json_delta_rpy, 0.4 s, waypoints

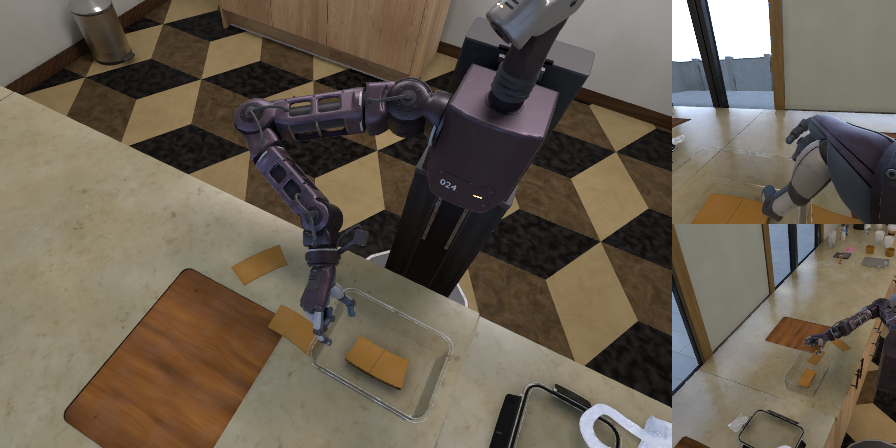R 474 -95 133, 25 69 -68, 97 -14 20, 41, tips 13 3 98, 13 76 99, 5 37 62, -8 34 55, -18 33 50. Camera 717 -17 841, -51 -22 -83, -46 88 5

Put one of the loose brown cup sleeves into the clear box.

{"arm": {"position": {"x": 0.5, "y": -71.5, "z": -29.6}, "rotation": {"roll": -3.3, "pitch": 5.5, "yaw": 0.5}, "grip": 0.51, "thumb": {"thumb_x": -0.1, "thumb_y": -0.1, "thumb_z": 0.0}, "index": {"index_x": 0.0, "index_y": 0.0, "index_z": 0.1}, "middle": {"middle_x": 0.0, "middle_y": 0.0, "middle_z": -0.3}, "ring": {"ring_x": 0.0, "ring_y": 0.1, "ring_z": 0.5}, "little": {"little_x": 0.1, "little_y": 0.0, "little_z": 0.8}}}
